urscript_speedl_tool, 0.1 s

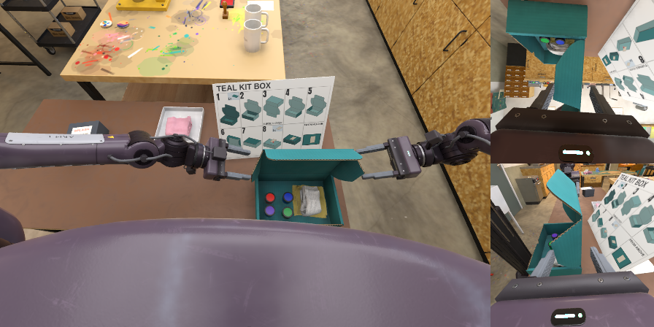R 352 533 267, -91 42 1, -1 -5 100, 70. L 2 532 264, 90 43 3, -1 -4 100, 70. Base. Camera 741, 0 89 45, 100 0 0

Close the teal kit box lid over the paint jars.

speedl(in_tool([0.022, -0.019, 0.041, 0.00, 0.00, 0.00]), a=5) # right
rq_move(93) # right
speedl(in_tool([-0.022, -0.016, 0.032, 0.00, 0.00, 0.00]), a=5) # left
rq_move(93) # left
set_base([0.000, 0.000, 0.00])
